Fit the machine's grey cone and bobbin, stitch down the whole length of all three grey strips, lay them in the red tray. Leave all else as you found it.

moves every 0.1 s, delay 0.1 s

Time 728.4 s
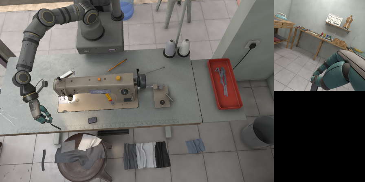C565 R397733325546586477500474403000t513533604i514546605m506537557e387695437

hold
R499512500500499498500
R498526500500498495500
R497545499500497491500
R497557499500495489500
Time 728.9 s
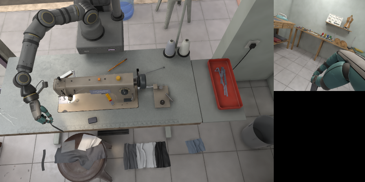C565 R397737325548585477501474403000t513533604i514546605m506537557e386697437

R497566499500495487500
R496568501500495487500
R496562506502496488500
R497553513505496490500
R497541522509497492500
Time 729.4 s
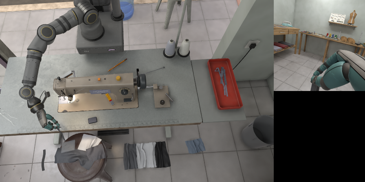C565 R396765325565574482503475403000t513533604i514546605m506537557e381721432

R497531528512498494500
R497523534514499496500
R497519536516500497500
R498516538518500498500
R498514538520500498500
